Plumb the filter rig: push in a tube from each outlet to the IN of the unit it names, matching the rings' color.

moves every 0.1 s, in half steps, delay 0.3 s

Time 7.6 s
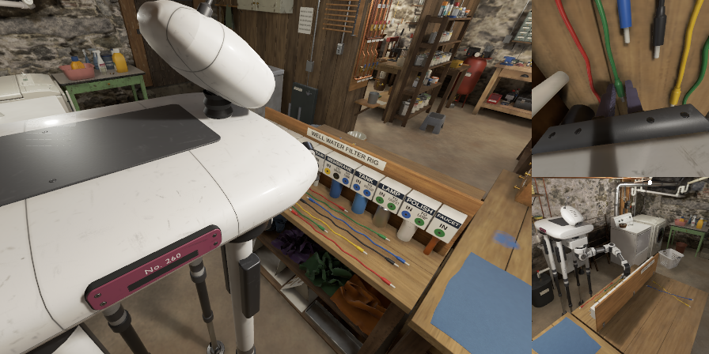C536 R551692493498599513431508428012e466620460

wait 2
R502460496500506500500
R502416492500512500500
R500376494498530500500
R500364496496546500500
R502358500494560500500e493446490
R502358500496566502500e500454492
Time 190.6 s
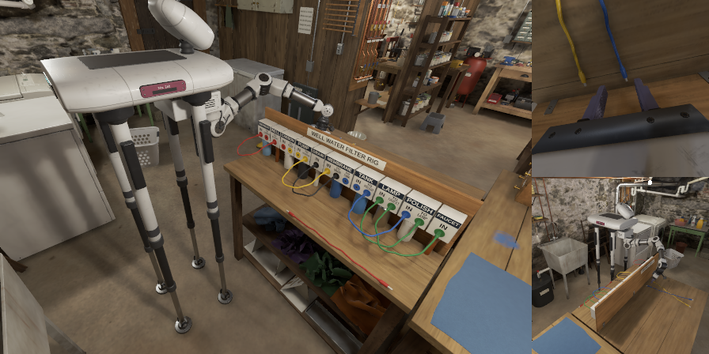C536 R575673553478596480568500427048e502592582

R484576473500486500500
R485574475500488500500
R487564479
R489548487
R492528494
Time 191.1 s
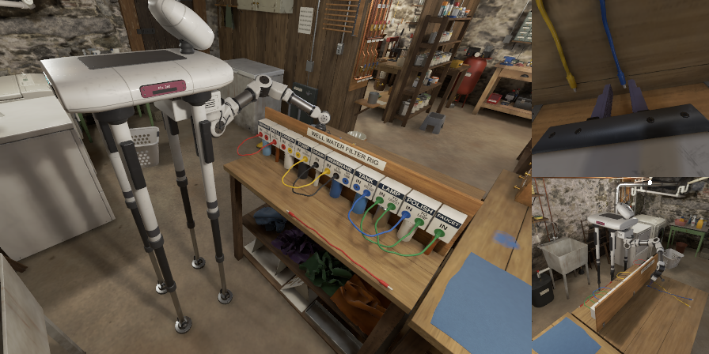C536 R572684549480596478573500432024e502595583

R498510498
hold
hold
R500504500500500500475
hold
hold
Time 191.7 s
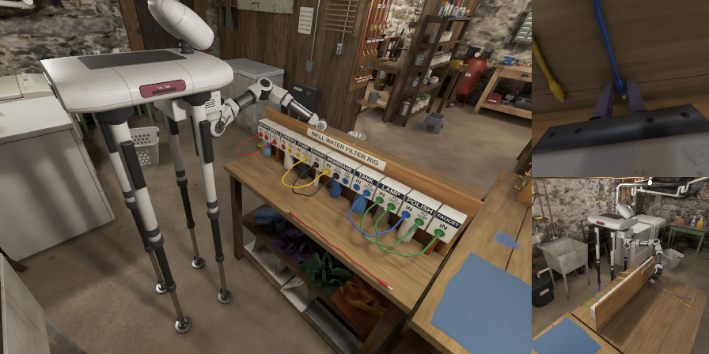C536 R571692547480596478574500433024e503599584

hold
hold
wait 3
R506472504
R511436511
R513402513502502498500e482462501
